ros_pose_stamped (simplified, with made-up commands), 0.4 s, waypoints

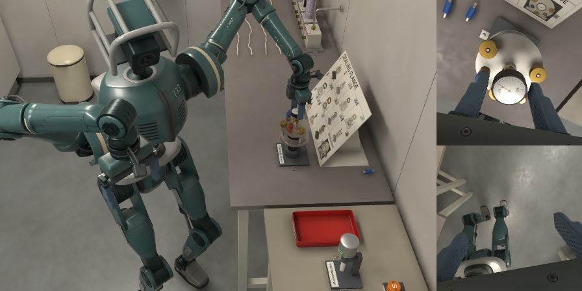R 388 -278 543, 0 0 -100, 0 -100 0, 110. L 244 507 227, 0 0 -100, 89 -46 0, 51. Base. Camera 1047 -600 1337, -54 48 -69, 68 73 -3
right_pose: {position: {x: 0.3878, y: -0.2784, z: 0.5430}, orientation: {x: -1.000, y: 0.000, z: 0.000, w: 0.000}}
right_gripper: {position: 0.1100}
left_pose: {position: {x: 0.2437, y: 0.5075, z: 0.2267}, orientation: {x: 0.853, y: 0.522, z: 0.001, w: 0.001}}
left_gripper: {position: 0.0507}
base: {forward: 0.0000, left: 0.0000, turn_left: 0.000}

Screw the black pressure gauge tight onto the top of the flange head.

right_pose: {position: {x: 0.3879, y: -0.2782, z: 0.5438}, orientation: {x: -1.000, y: 0.000, z: 0.000, w: 0.000}}
left_pose: {position: {x: 0.2444, y: 0.5071, z: 0.2269}, orientation: {x: 0.541, y: 0.841, z: 0.002, w: 0.004}}
base: {forward: -0.0006, left: -0.0003, turn_left: 0.000}
